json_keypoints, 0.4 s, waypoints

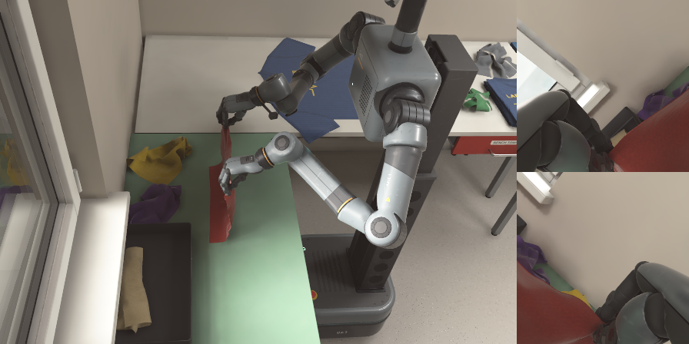R 522 -88 1019, 27 -13 -95, 96 4 27, 0, tips 14 42 123, 24 49 124, 6 55 127, -13 48 121. L 526 191 1019, 29 13 -95, -96 4 -28, 0, tips 15 -42 123, 24 -49 124, 6 -49 126, -13 -48 121. Base. Camera 612 1204 2133, -11 -69 -72, -99 8 8
{"right": {"points": [489.0, -72.7, 1133.5, 512.1, -88.4, 1016.4, 531.3, -87.5, 1021.8], "thumb": [13.6, 42.1, 122.9], "index": [23.6, 48.6, 124.3], "middle": [5.6, 54.6, 126.8], "ring": [-12.6, 47.5, 120.6]}, "left": {"points": [492.1, 175.3, 1132.8, 516.8, 191.2, 1016.0, 535.9, 190.4, 1021.6], "thumb": [14.7, -41.5, 122.9], "index": [23.6, -49.0, 124.5], "middle": [5.6, -49.5, 125.9], "ring": [-12.6, -47.7, 121.4]}, "base": [0.0, 0.0, 0.000]}

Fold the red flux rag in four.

{"right": {"points": [464.8, -72.8, 1107.7, 483.1, -88.2, 989.7, 502.5, -87.4, 994.3], "thumb": [21.4, 72.4, 107.9], "index": [21.8, 29.9, 115.1], "middle": [5.6, 40.9, 119.8], "ring": [-13.0, 47.4, 120.6]}, "left": {"points": [467.6, 174.9, 1105.7, 487.1, 192.1, 988.1, 506.5, 191.4, 992.9], "thumb": [21.1, -71.1, 108.0], "index": [21.7, -31.1, 115.6], "middle": [5.6, -38.8, 119.7], "ring": [-12.2, -48.3, 121.3]}}
